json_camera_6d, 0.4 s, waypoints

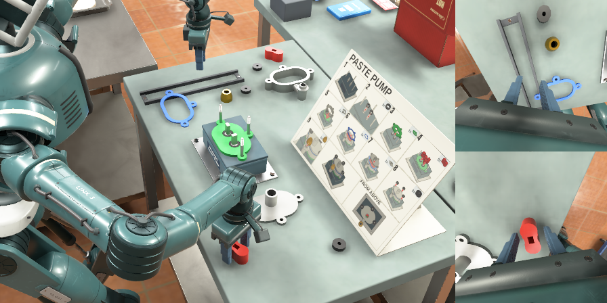R 19 219 1276, -1 74 68, -66 51 -56, 51. L -79 -264 1682, 1 74 67, -10 67 -73, 36. Base. Camera 1044, 0 -74 -68
{"right": {"position": [0.019, 0.219, 1.276], "rotation": [0.755, 0.447, -0.480, -0.655, 0.509, -0.558], "gripper": 0.051}, "left": {"position": [-0.079, -0.264, 1.682], "rotation": [0.995, 0.061, -0.076, -0.098, 0.672, -0.734], "gripper": 0.036}, "base": [0.000, 0.000, 0.000]}

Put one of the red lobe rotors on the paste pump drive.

{"right": {"position": [0.019, 0.219, 1.276], "rotation": [0.755, 0.444, -0.482, -0.655, 0.509, -0.558], "gripper": 0.011}, "left": {"position": [-0.079, -0.264, 1.682], "rotation": [0.995, 0.061, -0.076, -0.097, 0.672, -0.734], "gripper": 0.036}, "base": [0.000, 0.000, 0.000]}
